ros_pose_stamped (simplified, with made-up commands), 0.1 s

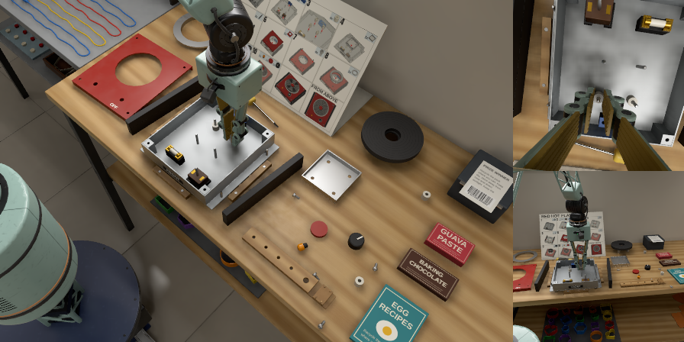R 166 -608 47, 0 0 -100, 75 66 0, 16. Base. Camera -534 -585 947, 54 -6 -84, -12 -99 0
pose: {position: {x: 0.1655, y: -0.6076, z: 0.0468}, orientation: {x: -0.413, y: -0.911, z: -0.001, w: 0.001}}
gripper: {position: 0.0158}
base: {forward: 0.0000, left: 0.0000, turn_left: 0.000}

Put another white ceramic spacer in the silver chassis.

pose: {position: {x: 0.1656, y: -0.6078, z: 0.0393}, orientation: {x: -0.413, y: -0.911, z: 0.001, w: 0.000}}
gripper: {position: 0.0099}
base: {forward: 0.0002, left: -0.0001, turn_left: 0.000}
